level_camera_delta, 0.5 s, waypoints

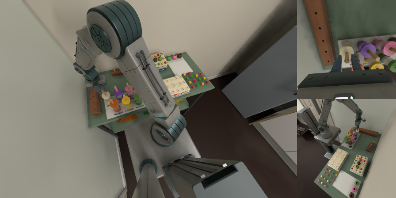R -315 577 381, 1 100 0, 95 -1 32, 30. Base. Camera 734, 0 88 48, 100 0 0

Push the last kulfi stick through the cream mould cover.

R530400510500499500580 B500500500
